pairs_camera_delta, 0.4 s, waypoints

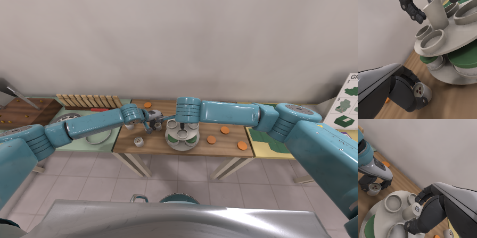R 19 6 550, 0 59 81, 9 -81 58, 56, tips 15 11 125, 21 82 125, 4 82 125. L -120 34 670, 0 60 80, -53 68 -51, 34, tips 15 -22 124, 21 -72 125, 4 -71 125. Base. Head 2 53. Camera 1371, 0 -60 -80

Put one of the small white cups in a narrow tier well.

R: position x=+19 y=-15 z=-12 grip=+1 thumb thumb_x=+0 thumb_y=+0 thumb_z=+0 index index_x=+0 index_y=+0 index_z=+0 middle middle_x=+0 middle_y=+0 middle_z=+0 | L: position x=+0 y=-30 z=-40 grip=-15 thumb thumb_x=+2 thumb_y=-20 thumb_z=-5 index index_x=-1 index_y=+14 index_z=-3 middle middle_x=+1 middle_y=+6 middle_z=-2
